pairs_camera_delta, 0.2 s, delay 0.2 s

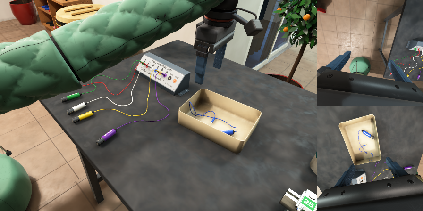R 129 -89 543, -2 78 63, -61 49 -62, 90. L -290 -545 896, -1 77 63, 60 51 -62, 110. Camera 455, 1 -78 -63

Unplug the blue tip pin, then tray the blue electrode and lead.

done
